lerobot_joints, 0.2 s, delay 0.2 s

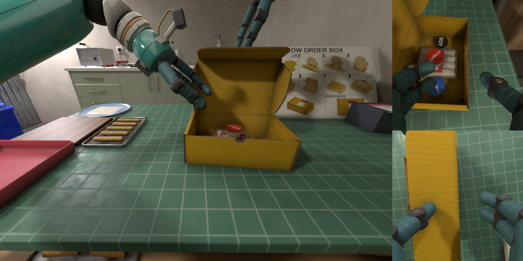R joints 101 47 -48 67 92 -98 49, 613 -119 252, 4 31 -95, 99 -10 1, 55, tips 0 -36 145, 12 35 146, -12 36 147. L joints 67 35 -26 95 88 -83 49, 495 -9 150, -8 -73 -68, -99 11 1, 56, tips 0 37 145, 12 -36 146, -12 -35 147. Torso joints 433. Base. Head 0 26. Camera 195 0 220, 90 0 -43, 0 -100 0
{"right_j1.pos": 100.5, "right_j2.pos": 46.7, "right_j3.pos": -47.6, "right_j4.pos": 66.9, "right_j5.pos": 92.4, "right_j6.pos": -97.7, "right_j7.pos": 48.7, "right_grip.pos": 43, "right_thumb_x.pos": 0.0, "right_thumb_y.pos": -36.3, "right_thumb_z.pos": 145.0, "right_index_x.pos": 11.5, "right_index_y.pos": 35.2, "right_index_z.pos": 146.1, "right_middle_x.pos": -11.5, "right_middle_y.pos": 35.7, "right_middle_z.pos": 146.6, "left_j1.pos": 66.5, "left_j2.pos": 34.6, "left_j3.pos": -26.0, "left_j4.pos": 95.5, "left_j5.pos": 88.2, "left_j6.pos": -83.3, "left_j7.pos": 49.5, "left_grip.pos": 44, "left_thumb_x.pos": 0.0, "left_thumb_y.pos": 37.1, "left_thumb_z.pos": 145.2, "left_index_x.pos": 11.5, "left_index_y.pos": -35.7, "left_index_z.pos": 146.4, "left_middle_x.pos": -11.5, "left_middle_y.pos": -35.3, "left_middle_z.pos": 146.5, "t1.pos": 432.9, "forward.pos": 0.0, "left.pos": 0.0, "turn_left.pos": 0.0, "pan.pos": 0.0, "tilt.pos": 25.7}

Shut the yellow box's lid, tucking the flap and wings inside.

{"right_j1.pos": 96.0, "right_j2.pos": 48.2, "right_j3.pos": -47.2, "right_j4.pos": 73.3, "right_j5.pos": 91.7, "right_j6.pos": -95.2, "right_j7.pos": 51.3, "right_grip.pos": 45, "right_thumb_x.pos": 0.0, "right_thumb_y.pos": -37.9, "right_thumb_z.pos": 146.0, "right_index_x.pos": 11.5, "right_index_y.pos": 35.5, "right_index_z.pos": 146.1, "right_middle_x.pos": -11.5, "right_middle_y.pos": 36.2, "right_middle_z.pos": 146.5, "left_j1.pos": 66.7, "left_j2.pos": 34.6, "left_j3.pos": -26.0, "left_j4.pos": 95.3, "left_j5.pos": 88.3, "left_j6.pos": -83.4, "left_j7.pos": 49.4, "left_grip.pos": 44, "left_thumb_x.pos": 0.0, "left_thumb_y.pos": 37.4, "left_thumb_z.pos": 145.3, "left_index_x.pos": 11.5, "left_index_y.pos": -35.8, "left_index_z.pos": 146.5, "left_middle_x.pos": -11.5, "left_middle_y.pos": -35.7, "left_middle_z.pos": 146.6, "t1.pos": 432.8, "forward.pos": 0.0, "left.pos": 0.0, "turn_left.pos": 0.0, "pan.pos": 0.1, "tilt.pos": 25.7}
